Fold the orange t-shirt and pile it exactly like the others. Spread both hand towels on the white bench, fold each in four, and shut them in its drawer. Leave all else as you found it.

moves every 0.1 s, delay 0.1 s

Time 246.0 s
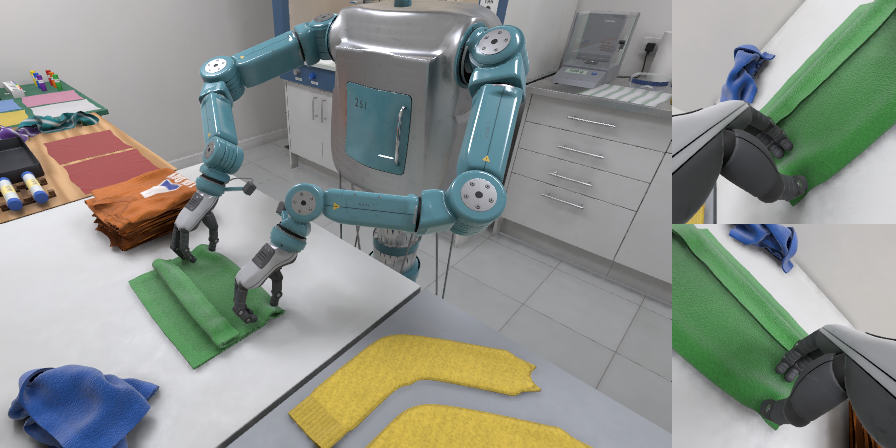C533 R420634430500600500432500427034t515522624i521571625m504571625e424559515 L462633386500600500578500563033t515478624i521430625m504430625e554584396

R498501499t500504500i500496500m500495500 L498501498t500496500i500505500m500505500
R498501499t500504500i500496500 Lt500496500i500505500m500505500
R498501499t500504500i500496500m500496500 L499501499t500496500i500506500m500505500
R499501499t500505500i500496500m500495500 L498501499t500495500i500506500m500505500
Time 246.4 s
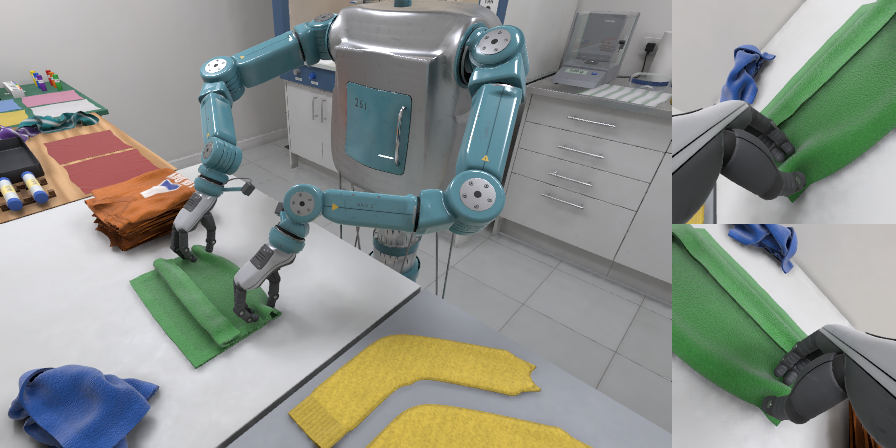C533 R419634429500600500432500427025t516526624i521567625m504566625e424559515 L461634385500600500578500563023t515474624i521435626m504436625e554584396

R499501498t500505500i500496500 L498501498t500495500i500506500m500505500
R499501498t500505500i500496500m500496500e500496497 Lt500495500i500506500m500505500
R499501499t499505500i500496500m500495500 L499501499t500494500i500507500m500505500
R498501499t499505500i500496500 L498501499t499494499i500507499m500505500
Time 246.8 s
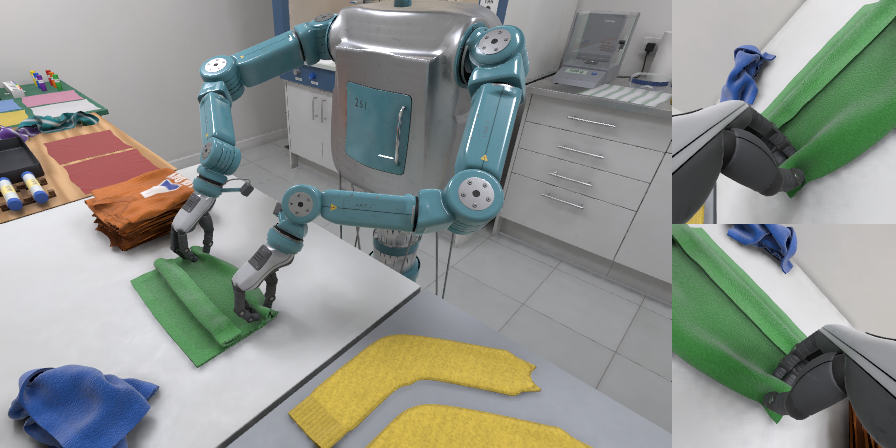C533 R419633429500600500432500427016t516531625i521562625m504562625e424559514 L461633384500600500578500563014t516471625i521441626m504441625e553584396

Rt499506499i500495500m500495500 Lt499492499i500508499m500505500
Rt500507499i500495500m500495500 Lt499497499i500509498m500506499
R500501500t500503499i500494500m500494500 Li500503499m500506499
Ri500494499m500494499 Lm500506499
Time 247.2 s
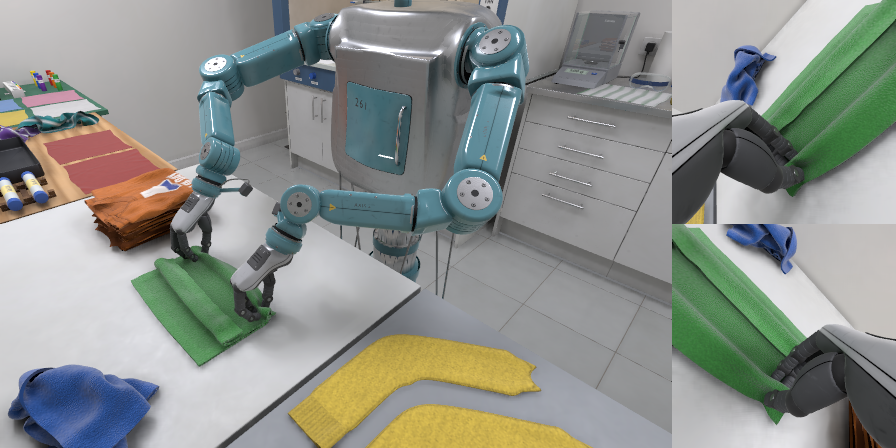C533 R419633428500600500432500427012t515531625i521559626m504558626e424558514 L460633384500600500578500563008t516469625i521447626m504446626e553583396

Ri500492499m500499499 Lm500506499
Ri500492499m500500499 Lm500506499
Ri500495499m500498499 Lt499493499i500504499m500502499
Rt500509498i499495498m500496499 Lt500488497i500506498m501503498
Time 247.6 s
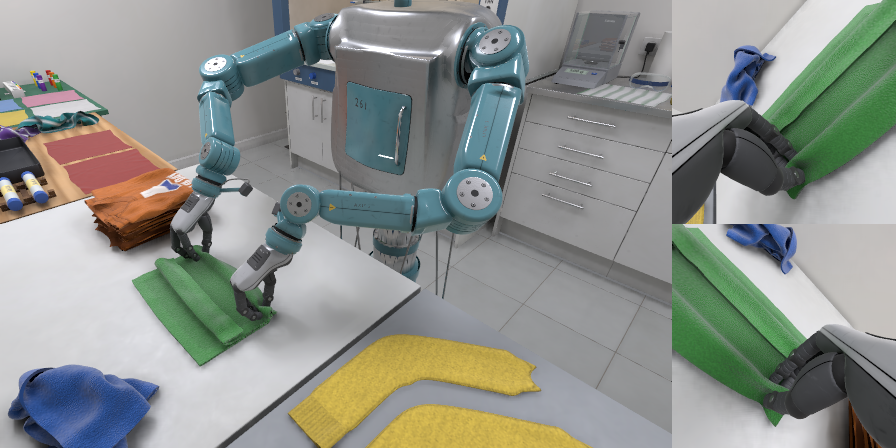C533 R419633428500600500432500427012t515529625i522555627m504557625e424558514 L460633384500600500578500563008t516471625i521447626m504449626e553583396

Rt501514497i499493497m500495499 Lt500484496i499509497m501504497
R499497500t501516496i499491496m500495498 L500497499
R499491500 L499491499
R498485499t501515495m501495498 L499484498
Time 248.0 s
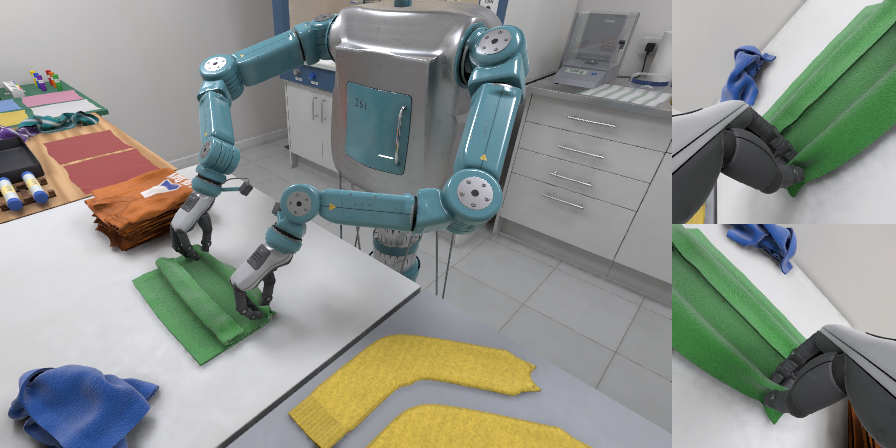C533 R419632428500600500432500427009t515531625i521555626m504554625e424558514 L460633384500600500578500563004t516468625i521448626m504449626e553583396

R498481498t501515496 L499481499m500505498
R499479499 L499479499
R499478499 L499478499
R499476499 L499476499i500509497e498489493
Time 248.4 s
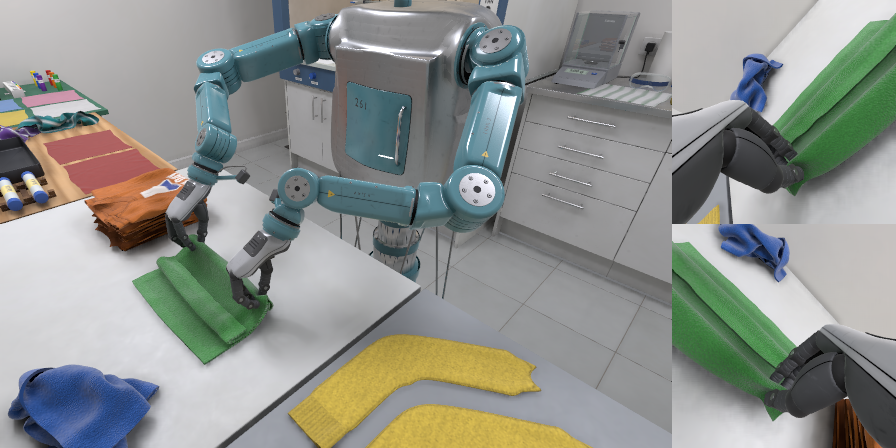C533 R418625428500600500432500427008t515532625i521555626m505554625e423554515 L460625384500600500578500563004t516468625i521448626m504449626e552581394

R499474500 L500474499t500486496e498488492
R500471500500499500500 L500471500e497488493
R500470501 L500470501e497489494
R501468501 L501468501e497488494
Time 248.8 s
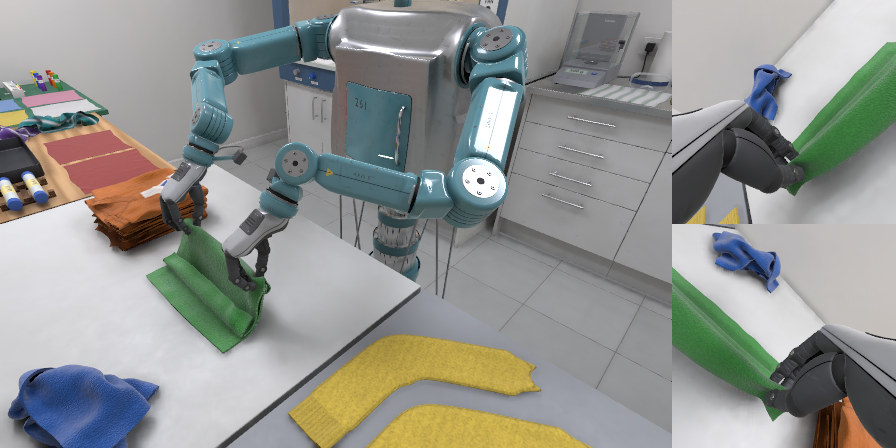C533 R418613428500600500432500426008t515532625i521555626m505554625e421549516 L459613384500600500578500563004t516468625i522449626m504449626e551577391

R502468501 L502468501i498508497e496488494
R502469502 L502469501e496488494
R502471503 L502471503m500505498e496488495
R504473504 L504473504
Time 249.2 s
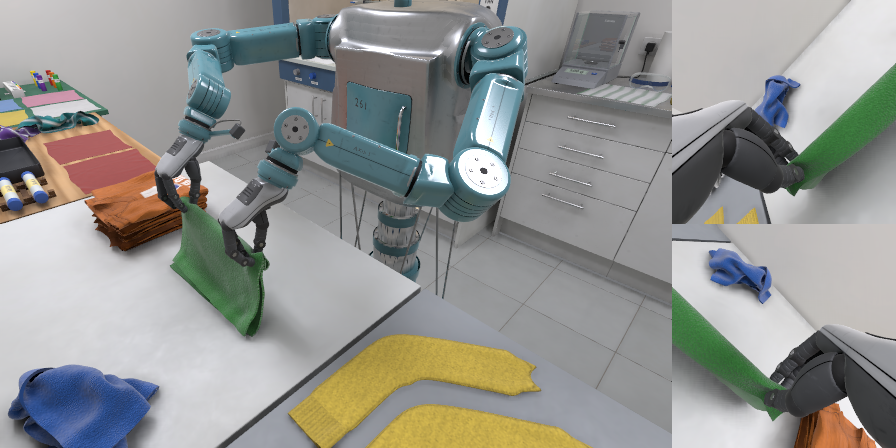C533 R419600428500600500432500426008t515532625i521556626m505554625e420542518 L460600384500600500578500563004t516468625i521449626m504449626e550572389

R507475506 L507475506
R509478508e498486507 L509478508t500485496
R510480510 L510480510
R511483511 L511482510
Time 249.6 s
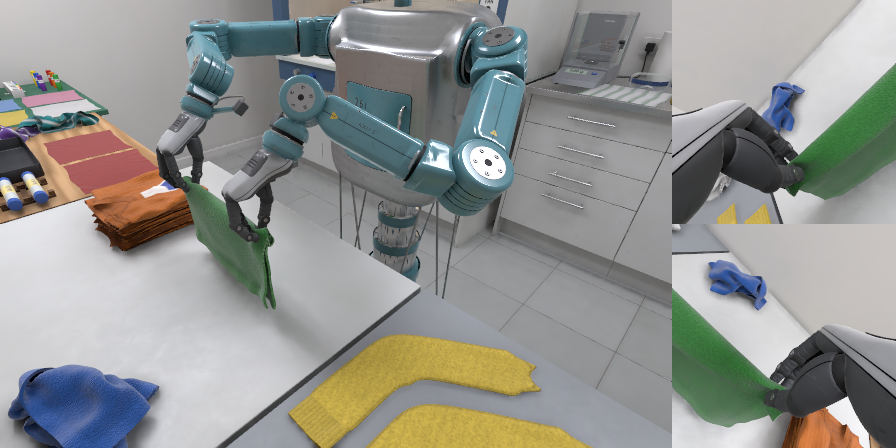C533 R422590431500600500432500426008t515532625i521556626m505554625e419536520 L463590387500600500578500563004t516468625i521449626m504450626e549568387

R511485511 L512484511i499509497m501505498
R510485510 L511487510
R510487510 L510488510
R508491507 L508491507t500484495i500509496m500506497
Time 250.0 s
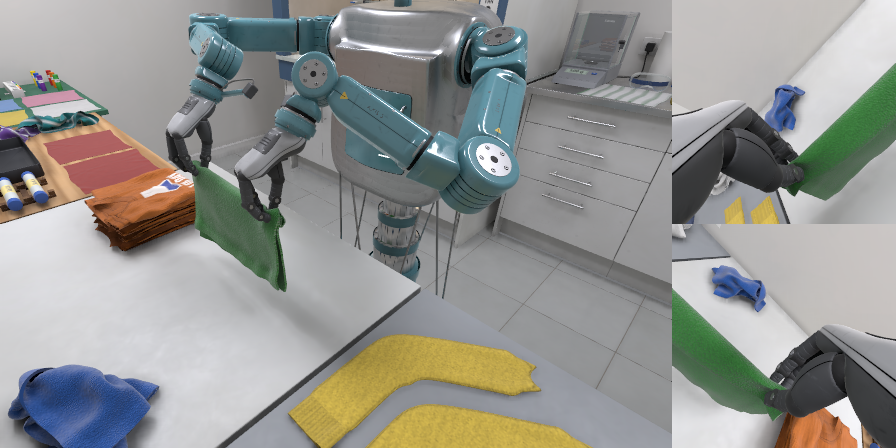C533 R426583436500600500432500426008t515532625i521556626m505554625e418533523 L468584391500600500578500563004t516468625i520449626m504450626e550566386

R504496504 L504496504
hold
hold
hold
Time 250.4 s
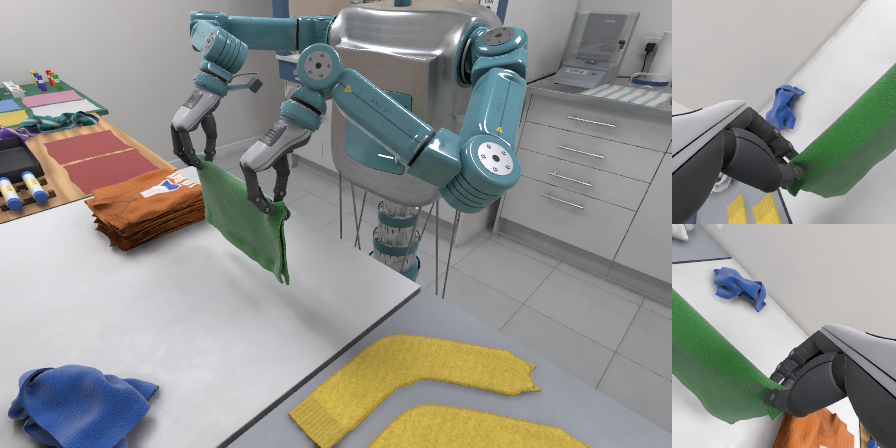C533 R428582437500600500432500426008t515532625i521556626m505554625e418532524 L469582393500600500578500563003t516467625i522449626m503450626e550566385

hold
hold
hold
hold
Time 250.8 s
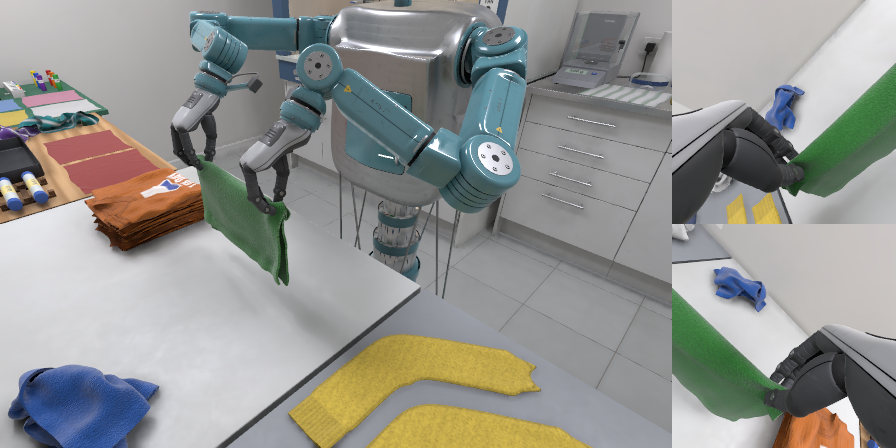C533 R428582437500600500432500426008t515532625i521556626m505554625e418532524 L469582393500600500578500563003t516467625i522449626m503450626e550566385

hold
hold
hold
hold
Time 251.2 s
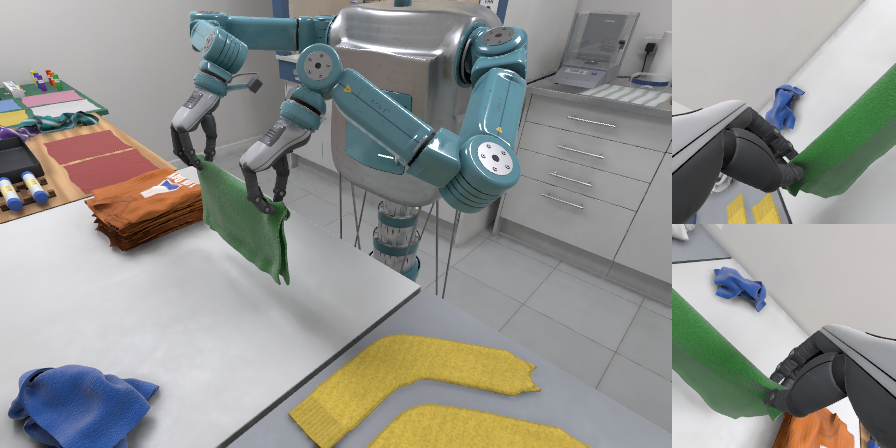C533 R428582437500600500432500426008t515532625i521556626m505554625e418532524 L469582393500600500578500563003t516467625i522449626m503450626e550566385

hold
hold
hold
hold
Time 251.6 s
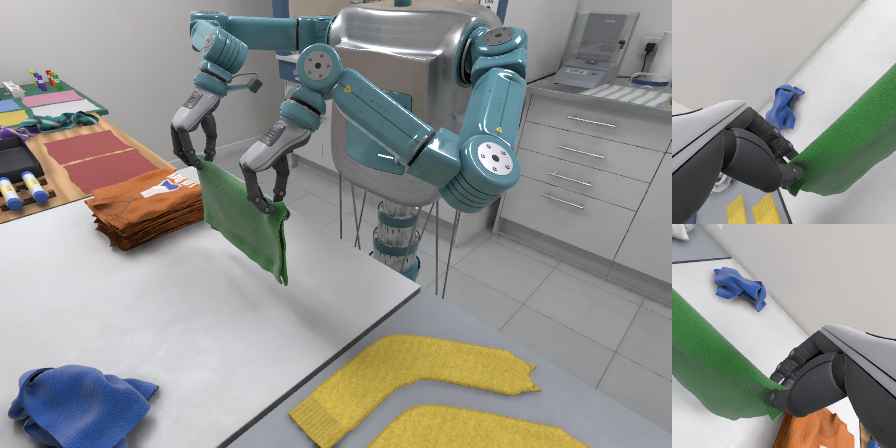C533 R428582437500600500432500426008t515532625i521556626m505554625e418532524 L469582393500600500578500563003t516467625i522449626m503450626e550566385

hold
hold
hold
hold
